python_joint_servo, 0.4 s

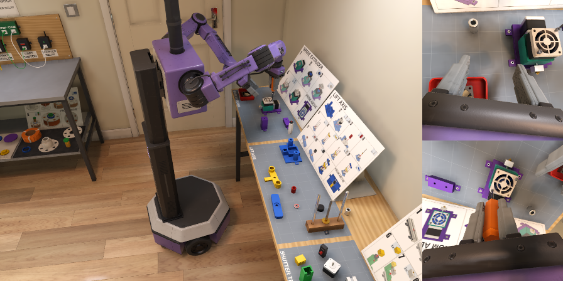R joints 114 6 56 75 100 82 -166, 541 -3 161, 0 0 -100, -32 95 0, 20. L joints 97 52 54 126 12 52 68, 498 126 70, 62 -27 -73, -40 -92 0, 70. Torso joints 758. Base. Camera -204 -1418 1119, 20 74 -64, 95 -30 -5
right.servo_j([1.985, 0.106, 0.977, 1.317, 1.742, 1.423, -2.900])
right.gripper.move(0.020)
left.servo_j([1.699, 0.913, 0.942, 2.192, 0.215, 0.916, 1.193])
left.gripper.move(0.070)
torso.move(0.758)
base.move(0.000, 0.000, 0.000)

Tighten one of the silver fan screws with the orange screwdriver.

right.servo_j([1.979, 0.108, 0.975, 1.318, 1.740, 1.418, -2.904])
right.gripper.move(0.000)
